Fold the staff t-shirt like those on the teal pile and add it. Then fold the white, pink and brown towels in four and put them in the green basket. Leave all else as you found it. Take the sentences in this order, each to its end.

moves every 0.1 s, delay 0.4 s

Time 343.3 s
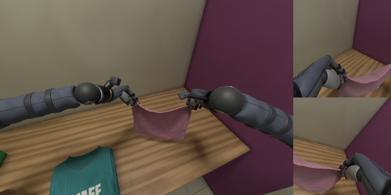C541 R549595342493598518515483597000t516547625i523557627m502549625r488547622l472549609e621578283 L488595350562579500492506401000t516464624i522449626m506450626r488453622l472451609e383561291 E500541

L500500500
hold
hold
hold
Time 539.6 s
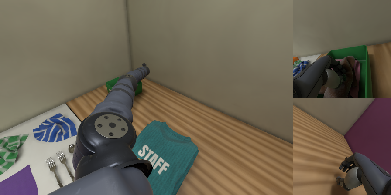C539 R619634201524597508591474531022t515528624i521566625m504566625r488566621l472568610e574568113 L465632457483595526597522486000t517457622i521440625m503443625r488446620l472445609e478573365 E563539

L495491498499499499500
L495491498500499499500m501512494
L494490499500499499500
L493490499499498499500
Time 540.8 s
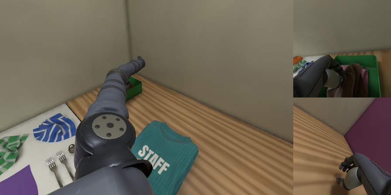C539 R619634201524597508591474531022t515528624i521566625m504566625r488566621l472568610e574568113 L457620456485596523598518490000t516456622i516440625m504443625r488447619l472446609e468566365 E563539

L491498499500499500500
L491498499500499500500
L492499498500498500500
L492499498
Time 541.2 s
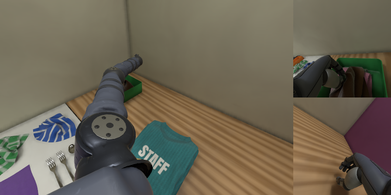C539 R619634201524597508591474531022t515528624i521566625m504566625r488566621l472568610e574568113 L453617455486596523598516492000t516456622i516440625m504443625r488447619l472446609e465565364 E563539

L493499499500499500500
L494500499
L495500499500499500500
hold
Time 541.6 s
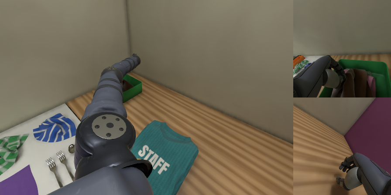C539 R619634201524597508591474531022t515528624i521566625m504566625r488566621l472568610e574568113 L449616455485596522598516494000t515456622i516440625m504443625r488447619l472446609e463565364 E563539

L499500500
hold
hold
hold
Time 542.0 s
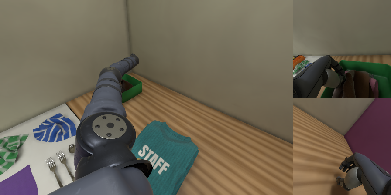C539 R619634201524597508591474531022t515528624i521566625m504566625r488566621l472568610e574568113 L447616454485596522599516495000t515456622i516440625m504443626r488447619l472446609e462564364 E563539

L497501499499501501500
L494501499498501501500
L491501500497502502500
L491501500497502502500
L490502500497502503500
L489503499496503503500
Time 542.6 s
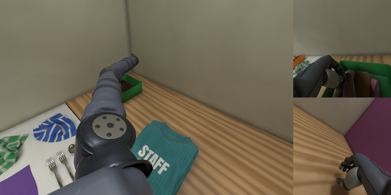C539 R619634201524597508591474531022t515528624i521566625m504566625r488566621l472568610e574568113 L446616454484597521598517494000t515456622i516440625m504443626r488447619l472446609e462564364 E563539

L489504499496503504500
L489505499496503504500
L491507500496503503500
L492508500497503503500i503523490
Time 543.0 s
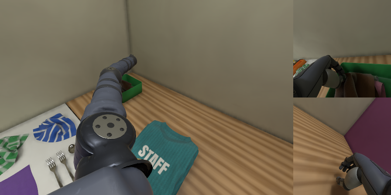C539 R619634201524597508591474531022t515528624i521566625m504566625r488566621l472568610e574568113 L441617454481597517597521490000t516456622i516440625m504443626r488447619l472446609e462565364 E563539

L493509500497503503500
L493508500497503503500t503468481
L495508499498502502500t502474484i492513494m500513494l500501500
L496507499498502502500
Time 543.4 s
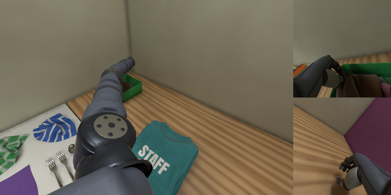C539 R619634201524597508591474531022t515528624i521566625m504566625r488566621l472568610e574568113 L437620454477597512596525484000t518456622i520440626m505443626r488447619l472446609e464567364 E563539

hold
Lt504478486i498518492
Li499520491
L500501500
